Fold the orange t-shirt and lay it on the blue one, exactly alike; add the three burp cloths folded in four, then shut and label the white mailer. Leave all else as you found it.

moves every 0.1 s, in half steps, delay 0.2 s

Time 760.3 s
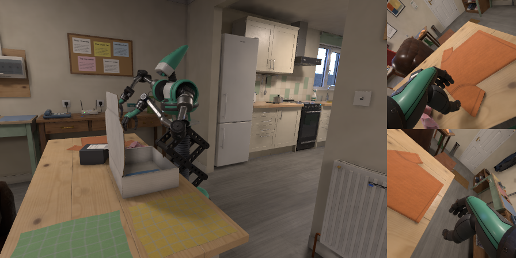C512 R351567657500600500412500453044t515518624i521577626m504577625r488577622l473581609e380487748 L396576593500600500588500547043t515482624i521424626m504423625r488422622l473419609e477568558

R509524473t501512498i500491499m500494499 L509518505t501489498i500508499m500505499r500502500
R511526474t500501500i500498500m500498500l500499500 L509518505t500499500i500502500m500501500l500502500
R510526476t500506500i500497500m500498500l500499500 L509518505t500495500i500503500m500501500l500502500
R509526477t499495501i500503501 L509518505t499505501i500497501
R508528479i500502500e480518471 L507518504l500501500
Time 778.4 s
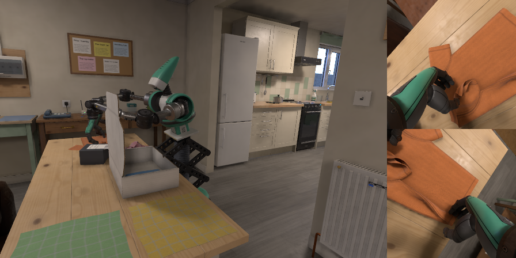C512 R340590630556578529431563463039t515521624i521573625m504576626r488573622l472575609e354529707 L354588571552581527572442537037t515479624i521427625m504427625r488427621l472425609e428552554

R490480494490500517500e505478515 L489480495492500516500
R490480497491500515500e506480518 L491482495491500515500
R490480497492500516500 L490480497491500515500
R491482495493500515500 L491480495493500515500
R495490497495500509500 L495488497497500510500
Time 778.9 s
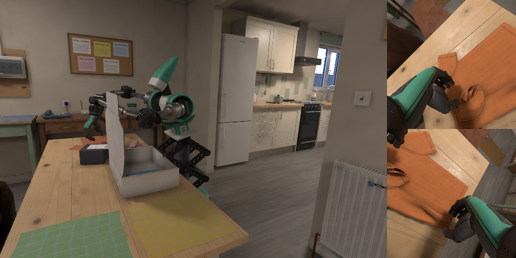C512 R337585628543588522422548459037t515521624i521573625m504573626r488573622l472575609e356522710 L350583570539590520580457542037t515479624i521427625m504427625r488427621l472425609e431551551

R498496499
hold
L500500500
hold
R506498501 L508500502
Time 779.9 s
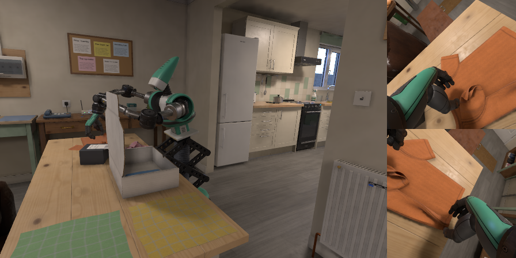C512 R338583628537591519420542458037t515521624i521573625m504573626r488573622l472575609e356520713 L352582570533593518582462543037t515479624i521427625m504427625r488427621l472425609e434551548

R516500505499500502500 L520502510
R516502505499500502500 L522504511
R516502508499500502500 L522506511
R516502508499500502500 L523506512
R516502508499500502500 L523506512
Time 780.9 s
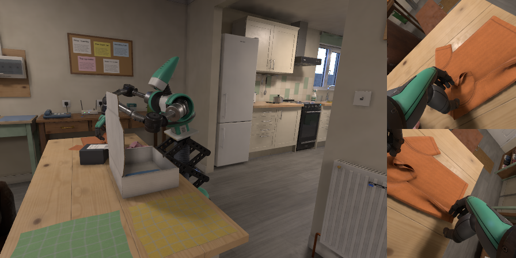C512 R346585631533593518418538457037t515521624i521573625m504573626r488573622l472575609e358519718 L364585576533593517582463543037t515479624i521427625m504427625r488427621l472425609e442555544

R522518511 L524518515
R517520510 L518522513
R509524505 L509524508
R500526500 L498524503
R488520493 L487518499
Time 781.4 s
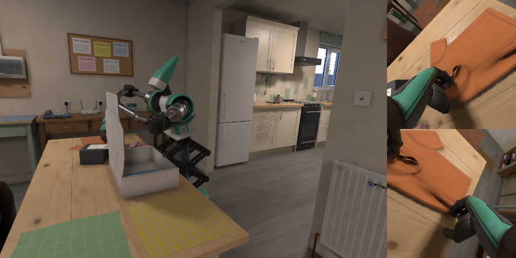C512 R351589634533593517418537457037t515521624i521573625m504573626r488573622l472575609e358520721 L370589579533593517582463543037t515479624i521427625m504427625r488427621l472425609e447557542

R480512490e495514490 L480510495
R477506488 L475506492
R474504489 L470502491
R472500488 L467500489
R471500490 L468500488
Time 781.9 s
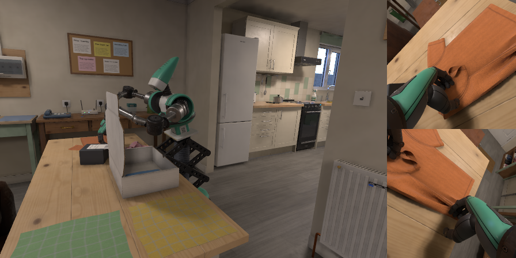C512 R347594632533593517418537457037t515521624i521573625m504572625r488573622l472575609e357523719 L365594578534593518582462543037t515479624i521428625m504427625r488427621l472425609e445559543

R471500490 L468500490
R473500491 L467500492
R473500491 L467500492
R472500492 L468498495
R474500493 L468500495
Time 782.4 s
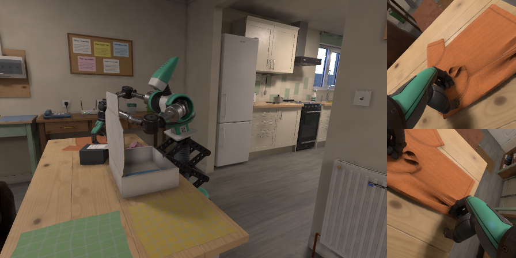C512 R339594629533593517418538457037t515521624i521573625m504572625r488573622l472575609e356523715 L356594576534592518582462543036t515479624i521428625m504427625r488427621l472425609e439558547

R474500493 L470500496
R476500493i501500501 L473498495499500502500
R479498492499500502500 L476498493498498503500e487488511
R480496490497500505500e499506495 L478496489496500507500
R483494490495500509500 L481494489495500509500
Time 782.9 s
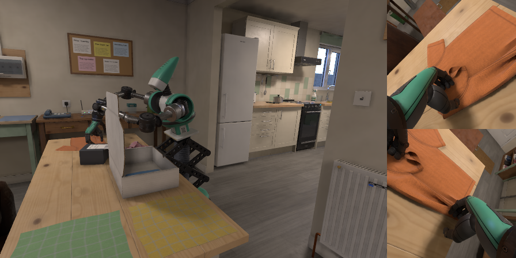C512 R332594627533593517418537457037t515521624i521572625m504572625r488573622l472575609e355524712 L348594574533593517582462543036t515479624i521428625m504427625r488427621l472425609e432557551

R486492492495500511500 L485494491495500509500
R485486491495500511500 L483488490495500509500
R486484492495500509500i499500499 L486484489495500509500
R486484492495500509500 L487482490495500509500
R488482493496500507500 L488482488495500509500
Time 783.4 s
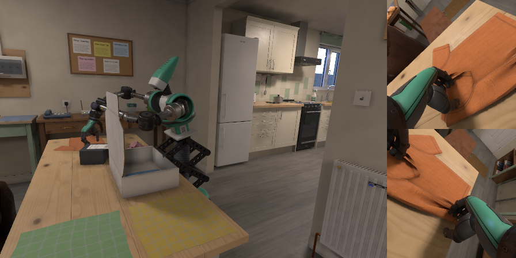C512 R327592625525596514415529456037t515521624i522572626m504572625r488573622l472575609e355524711 L342592571527595513584470545037t515479624i521428625m504427625r488427621l472425609e431555552

R488482493496500507500 L490482489497500510500
R490482494496500507500 L490482489498500508500
R491482492496500507500 L492482490496500507500
R492482493496500507500 L493482489496500507500
R491484495496500507500 L495484490497500505500
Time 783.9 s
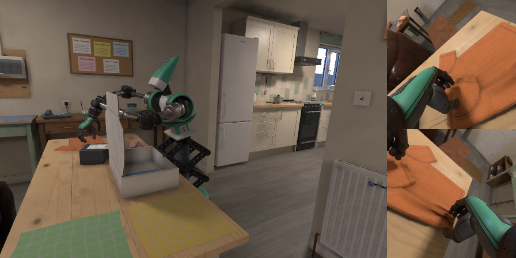C512 R323587623519598510414521455037t515521624i521572625m504572625r488573622l472575609e356522711 L339587568519598510586479545037t515479624i521427625m504427625r488427621l472425609e431553551

R495490497 L497490493498500503500
hold
hold
hold
R499506502498500503500 L503506502498500503500
R498514503498500508500 L506514506496500507500
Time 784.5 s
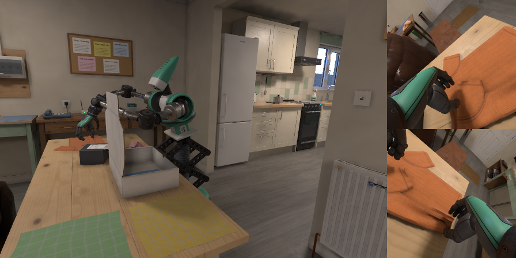C512 R321585621515599508413517454037t515521624i521572625m504572625r488573622l472575609e356521712 L338585566516598508587483546037t515479624i521427625m504427625r488427621l472425609e432552551

R497522505497500510500 L506520506495500509500
R497524505494502510500 L506522509495500511500
R495524504493502512500 L506524509494500513500
R497522505494500513500 L506524509493500512500
R498520503495500511500 L506520506494500510500
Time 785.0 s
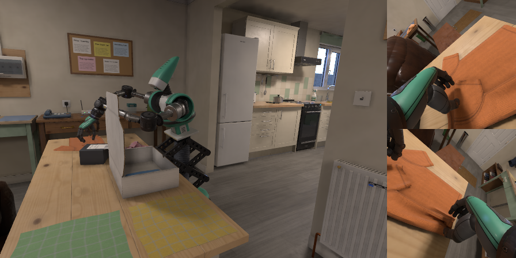C512 R320589622509599505412510454037t515521624i521572625m504572625r488573622l472575609e356522714 L338589567509600504588490546037t515479624i521427625m504427625r488427621l472425609e435555549

R498518503495500509500 L506516506498500508500
R499510502 L504510505500500504500
L502504501499500502500
L500498500
hold
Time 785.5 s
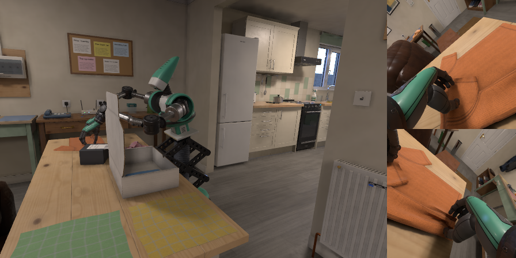C512 R319594623500600500411501454037t515521624i521572625m504572625r488573622l472575609e356524716 L339594569500600501588499547037t515479624i521427625m504427625r488427621l472425609e439559547

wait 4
L502498501
hold
hold
hold
R500500500 L500500500
hold
R500502500 L500502500
hold
R502502501 L500502500
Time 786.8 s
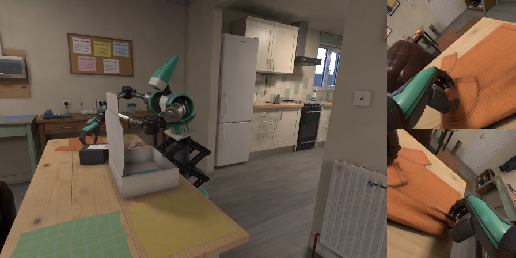C512 R319594623500600500411500454037t515521624i521572625m504572625r488573622l472575609e356524716 L339594569500600500588500547037t515479624i521427625m504427625r488427621l472425609e439559547

R502502501 L500502500
R500504500 L502502501
L502502501
R502502501 L500502500
L500502500
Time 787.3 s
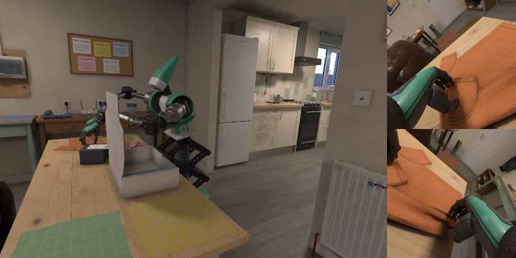C512 R319595622500600500411500454037t515521624i521572625m504572625r488573622l472575609e356524715 L340595569500600500588500547037t515479624i521427625m504427625r488427621l472425609e440559547

R499502502
R500502500 L500502500
R500502500 L500502500
hold
hold
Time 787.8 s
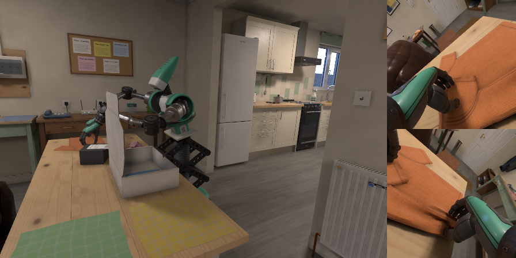C512 R319596623500600500411500454037t515521624i521572625m504572625r488573622l472575609e356524715 L339595569500600500588500547037t515479624i521427625m504427625r488427621l472425609e440560547

hold
R506500501t500494500i500506500m500506500r500506500l500506500 L506500501
R516500505t500489500i500512500m500512500r500512500l501509500 L514500504
R524500507t500489500l500511500 L520502505
R524502507 L522502506
R524502507l500503500 L522502506
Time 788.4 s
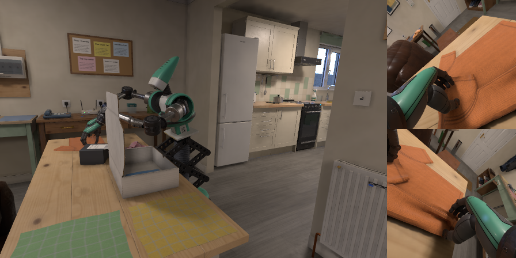C512 R321596623500600500411500454051t515514624i521580625m504580626r487581622l472582609e356524716 L341596569500600500588500547037t515479624i521427625m504427625r488427621l472425609e441560547

R524502507 L522502506
R524502507 L522502506
R524502507 L522502506
R524502507 L522502506
R524502507 L520502505
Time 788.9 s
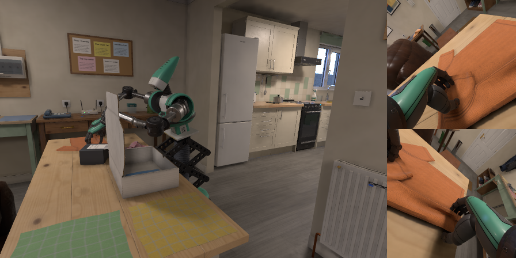C512 R328597625500600500411500454060t515509624i521584625m504584625r487585622l472587609e356524718 L347596571500600500588500547037t515479624i521427625m504427625r488427621l472425609e445561545

R524502507 L520502505
R524504507 L522502506
R524504507 L523502505i501501501
R524502507 L520502505t500501501
R524502507 L520502505
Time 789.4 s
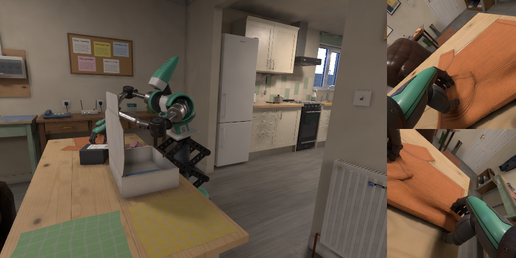C512 R334597627500600500411500454061t515509624i521584625m504585625r487585622l472587609e357523720 L353596572500600500588500547036t515478624i521427625m504427625r488427621l472425609e449562543

R524502507 L522502506i500501500
R524502507i501500501 L522502506m501501500
R524502507m501499500 L520502505
R524502507 L521502504
R524502507i500499500 L522502506t500501500
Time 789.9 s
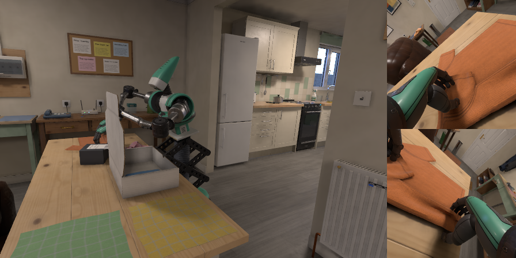C512 R340597629500600500411500454061t515509624i521585625m504585625r487585622l472587609e357522722 L358596574500600500588501547036t515478625i521427626m504427625r488427621l472425609e453562541

R520502505m500499500 L519502504m500500501
Li499501499
Ri500499500 Lt500502499m499500500
R500502500
hold
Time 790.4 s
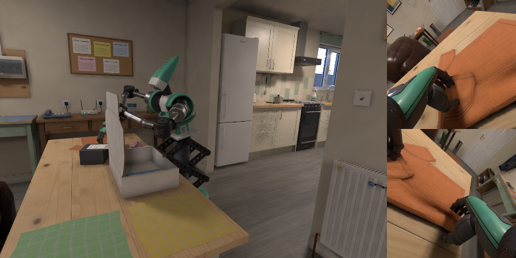C512 R345597630500600500411500454061t515509624i521585626m504585625r487585622l472587609e358522722 L362596575500600500588500547036t515479625i521428625m505428626r488427621l472425609e456562540

R500494500t500506500i500495500m500494500r500494500l500494500 L500494500t500497500i500501500m500501500r500505500l500505500
R500478500t500512500i500490500m500489500r500489500l500489500 L498480499t501484497i500507499m500504499r500506500l500506500
R497466498t500512500i500489500m500488500r500488500l500488500 L496470500t502472493i500513497m500508498
R495464497t500511500i500488500m500489500r500490500l500490500 L494466499t503469489i500516496m500509497r500503500l501503500
R491470495t500507499i500495499m500498499r500495500l500495500 L491470495t499510503i500496502m500498501r500497500l501497500
R490480494t500499500i500497500m499498500 L490482494i500490503m500495502r500497500
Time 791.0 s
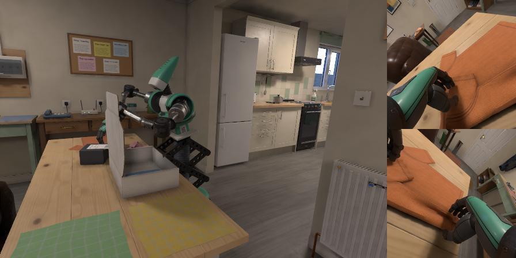C512 R345593630500600500411500454043t515518624i521576626m505575625r487576622l472577609e359520723 L362593575500600500588500547018t516466622i521435624m504432624r488432621l472430610e455561540

Rt500499500i500498500r500498500l500499500 L493494496
Rt501511498i499491499m500495500r500494500l500495500
Rt500502500i500499500m500498500r500499500l500499500 Lt500503500
R498498499t500507499i500496499m500498499 L498498499
R489494495t499496501i500504500m500501500 L485494493
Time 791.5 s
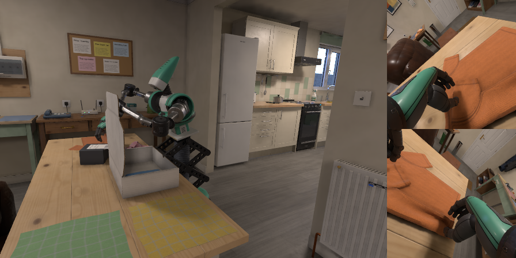C512 R343589629500600500411500454030t515524624i521568625m504570625r487569622l472571609e359518723 L360589574500600500588500547030t515475625i521430625m504430625r488430621l473427610e453560540

R478492489i500502500 L472492488
R472492485m500501501l500501500 L464492485
R469492486 L461492483
R467494485 L458492484
R464494483 L457494483
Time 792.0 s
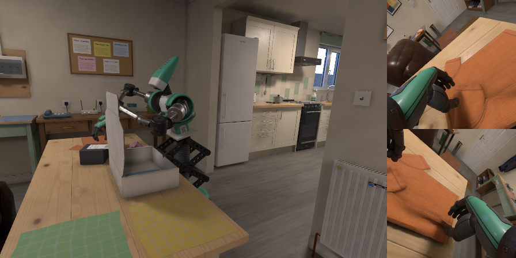C512 R339587627500600500411500454028t515526624i521568625m504569625r487569622l472571609e359518721 L355588571500600500588500547031t515476624i521430625m504430625r488430621l473427610e450559542

R460496481 L453496481
R460498478 L450498479
R457500479 L448498478
R455500478 L448500478
R452504475e493514473 L447504480e464488520
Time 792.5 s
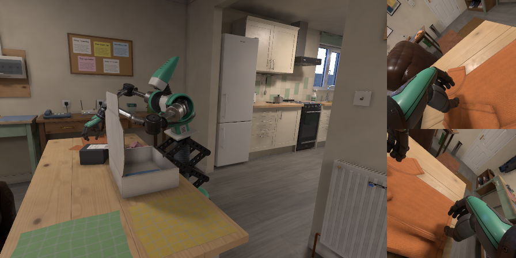C512 R328586622501600501411501454029t515525624i521568625m504569625r487569622l472571609e358518716 L342586567501600500588499547031t515476624i521430625m504430625r488430621l473427610e441558546

R453510474e493518470 L447510480
R453514476 L450512479
R460514481 L458516481
R473516483e493528484 L469516486
R483520490e492536490 L480522490
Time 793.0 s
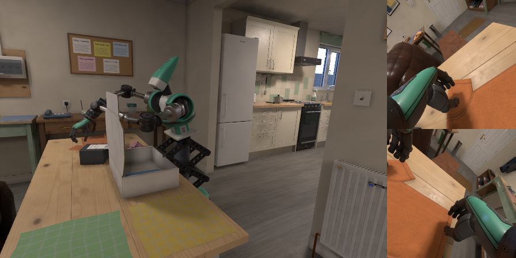C512 R315589616501600501411501454029t515525624i521568625m504569625r487569622l472571609e356521708 L328588561501600500588499547031t515476624i521430625m504430625r488430621l473427610e431556552

R489528495499500502500e493534496 L487528494
R495528497e496528500 L492528498
R498518499 L497516498
hold
hold
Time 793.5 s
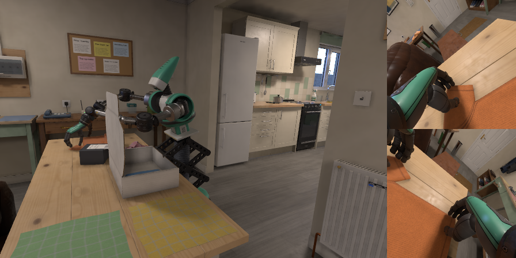C512 R310595613500600500411501454029t515525624i521568625m504569625r487569622l472571609e354529705 L322595558501600500589499547031t515476624i521430625m504430625r488430621l473427610e428557556

L502500501
hold
hold
L501500498
hold
